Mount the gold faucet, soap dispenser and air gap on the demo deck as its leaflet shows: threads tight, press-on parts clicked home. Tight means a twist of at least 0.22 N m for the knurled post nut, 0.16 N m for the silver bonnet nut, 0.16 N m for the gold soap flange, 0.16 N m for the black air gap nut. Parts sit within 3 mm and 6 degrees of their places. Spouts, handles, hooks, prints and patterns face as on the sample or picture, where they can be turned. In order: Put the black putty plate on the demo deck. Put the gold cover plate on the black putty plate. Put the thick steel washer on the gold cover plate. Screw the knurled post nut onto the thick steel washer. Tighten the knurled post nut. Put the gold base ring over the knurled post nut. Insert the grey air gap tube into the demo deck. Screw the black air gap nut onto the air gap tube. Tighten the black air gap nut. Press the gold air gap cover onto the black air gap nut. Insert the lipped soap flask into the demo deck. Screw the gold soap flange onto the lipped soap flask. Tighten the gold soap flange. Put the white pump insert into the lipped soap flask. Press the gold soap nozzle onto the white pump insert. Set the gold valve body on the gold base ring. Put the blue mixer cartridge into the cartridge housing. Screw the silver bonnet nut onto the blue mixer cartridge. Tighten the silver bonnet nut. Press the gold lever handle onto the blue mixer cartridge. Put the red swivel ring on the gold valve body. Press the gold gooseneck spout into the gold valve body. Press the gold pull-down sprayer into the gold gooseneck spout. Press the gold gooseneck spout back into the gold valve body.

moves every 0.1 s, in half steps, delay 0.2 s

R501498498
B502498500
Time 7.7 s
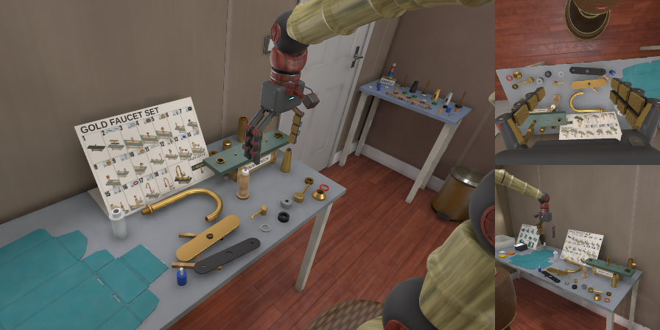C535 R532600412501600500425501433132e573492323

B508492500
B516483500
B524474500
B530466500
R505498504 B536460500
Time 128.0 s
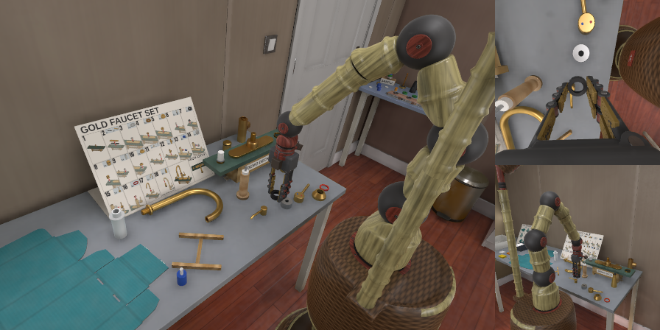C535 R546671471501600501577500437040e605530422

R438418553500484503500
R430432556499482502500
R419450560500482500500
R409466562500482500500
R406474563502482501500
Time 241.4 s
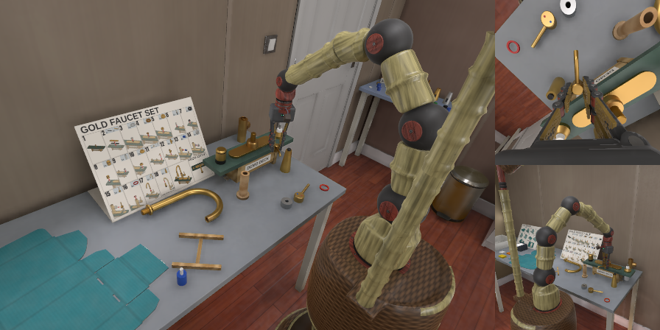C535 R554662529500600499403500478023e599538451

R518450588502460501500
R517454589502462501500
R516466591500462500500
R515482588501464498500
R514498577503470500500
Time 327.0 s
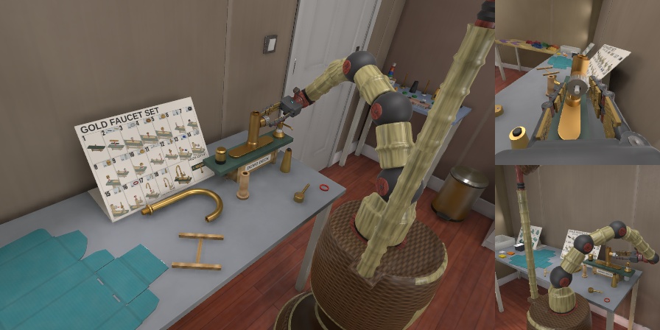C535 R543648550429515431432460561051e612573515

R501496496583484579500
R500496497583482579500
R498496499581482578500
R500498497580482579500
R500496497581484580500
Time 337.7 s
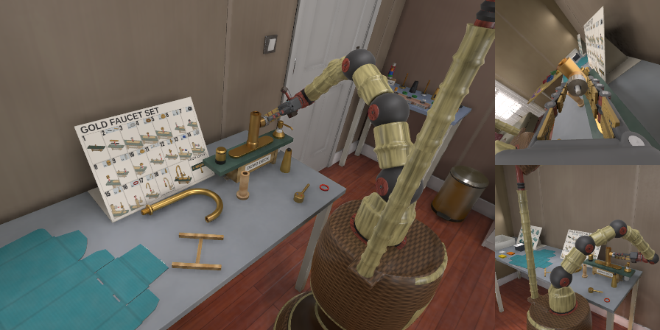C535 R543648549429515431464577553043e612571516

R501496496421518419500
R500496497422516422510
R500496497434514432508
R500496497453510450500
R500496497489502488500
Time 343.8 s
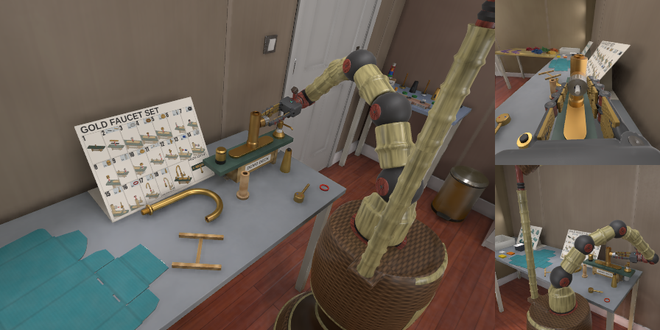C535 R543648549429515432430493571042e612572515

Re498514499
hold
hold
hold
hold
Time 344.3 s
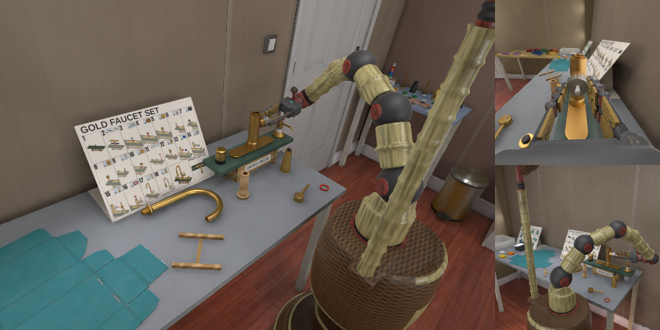C535 R543648549429515432430494571051e612572515

hold
hold
hold
R509494505
R521492515
R541490529503500497500
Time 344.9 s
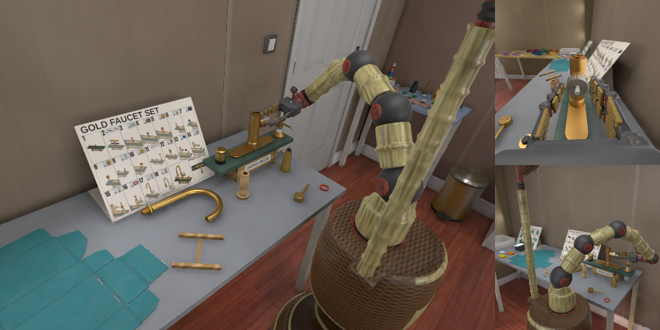C535 R543648550429515431430494571057e612572515

R556488533505500494500
R564490520510500491500
R563496493517500486500
R556504461525498482500
R549510434529498477500
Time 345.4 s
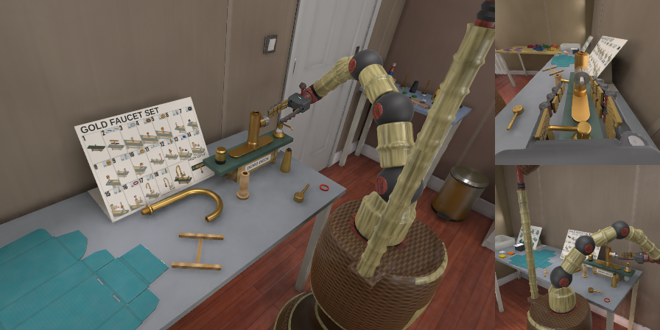C535 R558647554430527434430494571057e619569515

R542520421530496473500
R536530416531496472500
R527544411533494470500
R523552407530492470500
R521556406530492470500
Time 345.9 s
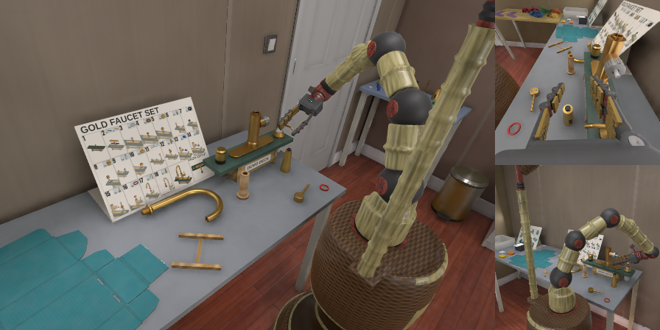C535 R568655534442558443426492567057e622550494

R523558407530492470500
R524554408530492470500
R527552408530492470500
R526552410530494470500
R526552410530494470500
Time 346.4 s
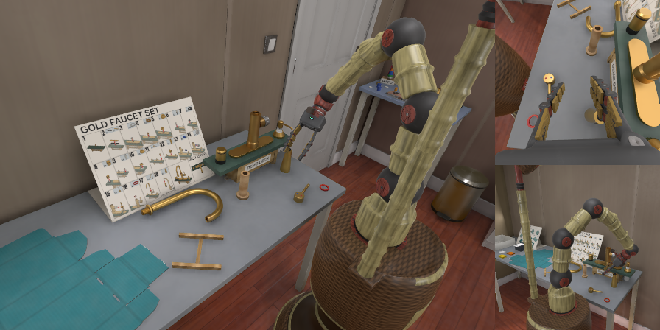C535 R573670510463583459420495560057e621538471

R525550414529494472500
R523546423526494475500
R520538436521494478500
R515528450517496483500
R511518465512498489500
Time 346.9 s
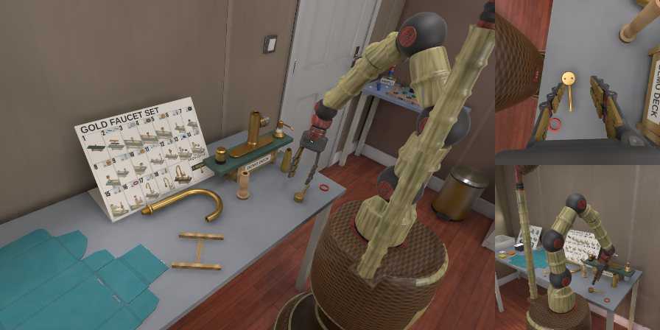C535 R578681492484596476417500556057e620533452

R508512478506498492500
hold
Re502508491
R503496500500500500500
hold
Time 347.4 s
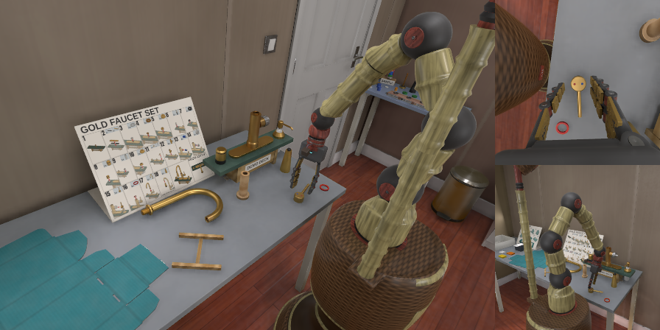C535 R579685487490598482416502555057e620532448

hold
hold
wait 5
R504498501
hold
hold
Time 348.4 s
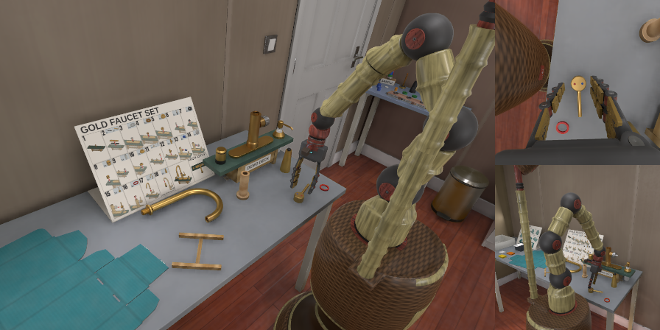C535 R579685487491598482416502555057e620532447

hold
R500504500
R500514500
R502528501
R502536501
R502536501
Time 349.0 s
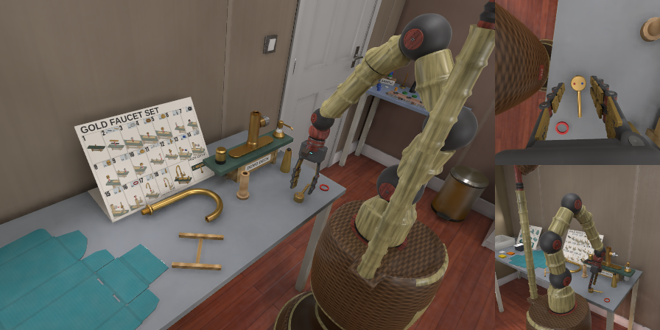C535 R579688487491598482416502555057e618534450

R500532500502500501477
R501522498
R503512500
R503504500
hold
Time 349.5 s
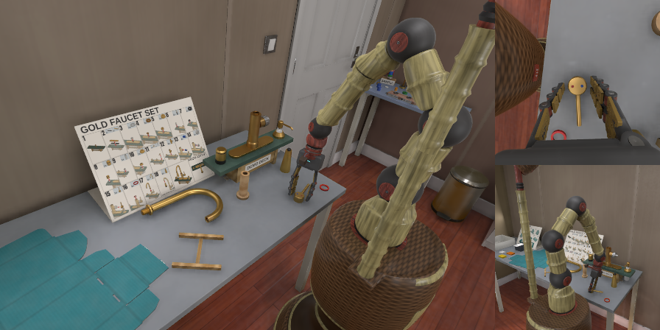C535 R579695487490598482416502555057e615537455

hold
R503496500500500500486
hold
hold
hold
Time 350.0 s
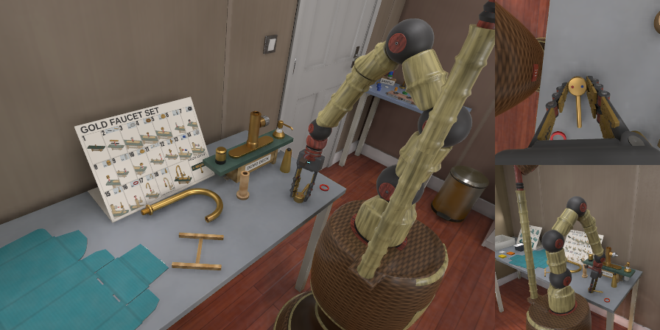C535 R579696488490598482416502555040e615537455

hold
hold
hold
hold
R501486498
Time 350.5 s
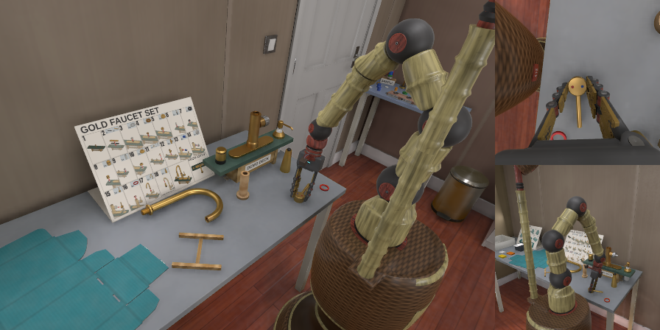C535 R579696488490598482416502555039e615537455

R500472500
R500460503500494503500
R498458506499488507500
R494460513500480513500
R490464518500474518500
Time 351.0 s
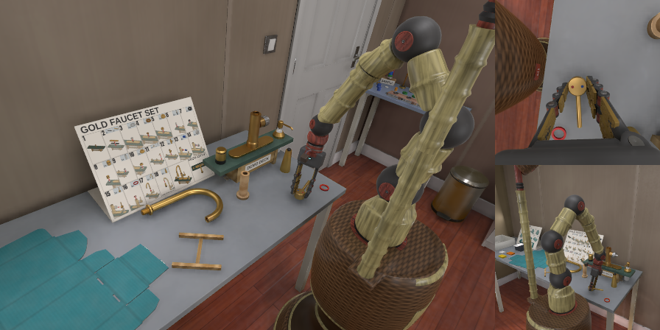C535 R579689488488598482414499550039e618535451

R491470521502470523500
R492474522504468524500
R492474525504468524500
R492474525504468524500
R491478524505468525500
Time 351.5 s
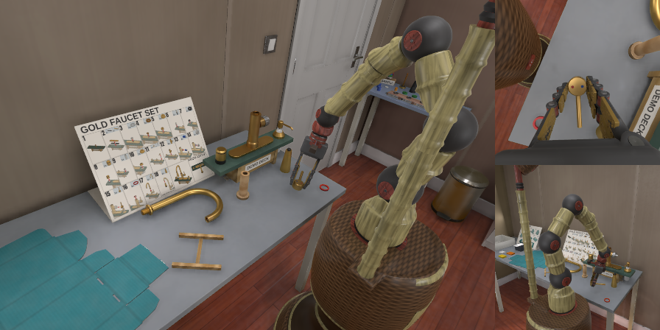C535 R576682494476595479406482528039e622534450

R491478526508466525500
R491476526508468525500
R494476526508468525500
R494476529510468526500
R493476530510468526500
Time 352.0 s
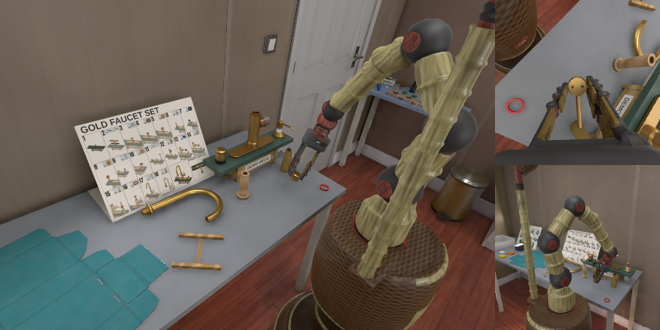C535 R574677501461589475409459496039e624536452

R493474530511470525500e503516521
R494472532511470525500
R495470535511470525500
R495470535511470525500
R493470536511470525500
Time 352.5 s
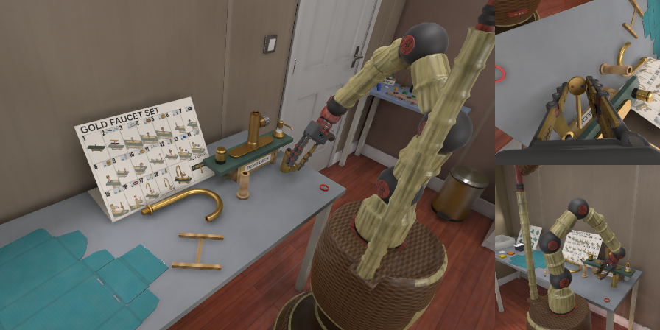C535 R572670510450581470425442468039e625539457

R492468535512470526500
R490468534512470526500
R489468532512470526500
R489470532514472527500
R487470531514472527500
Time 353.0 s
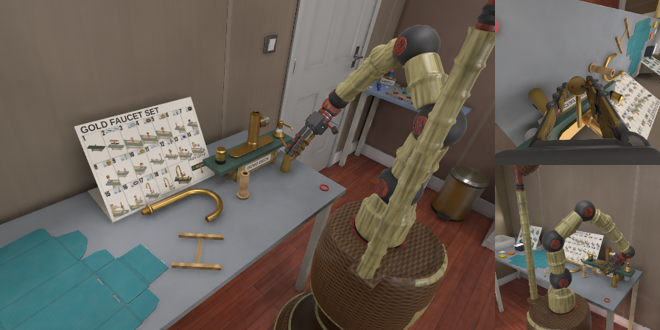C535 R569663519442573464451433445039e625542466

R486470530514472527500
R484470531514472527500
R486470533515474528500
R487472531515476528500
R489472532515476528500
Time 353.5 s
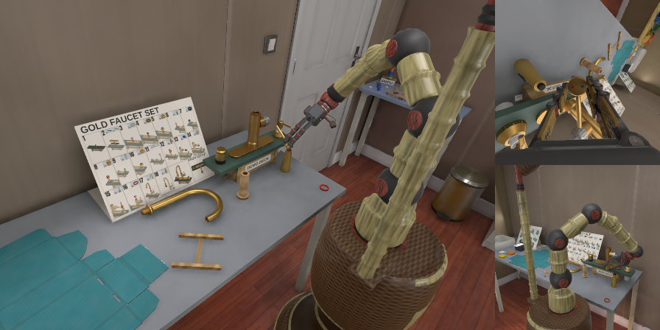C535 R566656527435563457483433428039e625547475

R489472535515474528500
R489474538514476530500
R494476539514476530500
R498476543516478531500
R501476545516478531500
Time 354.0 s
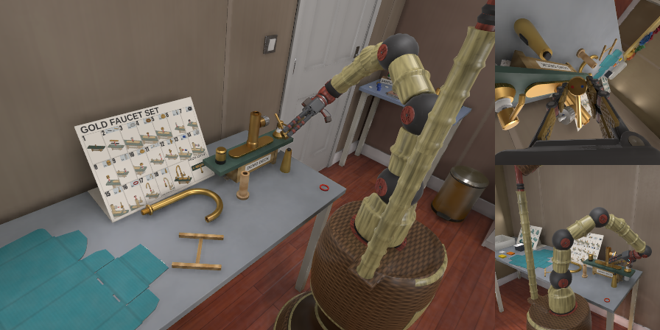C535 R564651537431552449517443419039e624553486

R503478549516480531500
R503482549514480533500
R499484548514480533500
R494488545514480533500
R487490538516482534500
